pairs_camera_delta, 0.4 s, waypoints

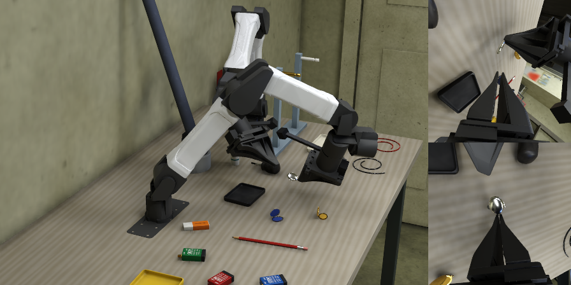R 226 92 1849, -16 62 77, 36 -69 63, 3. L 156 50 1852, 47 83 -30, 44 -52 -73, 6. Camera 1686, 0 -92 -39

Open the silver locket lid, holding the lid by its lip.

R: position x=-5 y=-18 z=-6 rotation rx=+5.3 ry=+10.1 rz=+18.9 grip=-3 | L: position x=+1 y=+13 z=-20 rotation rx=+4.3 ry=+11.4 rz=-1.8 grip=+1
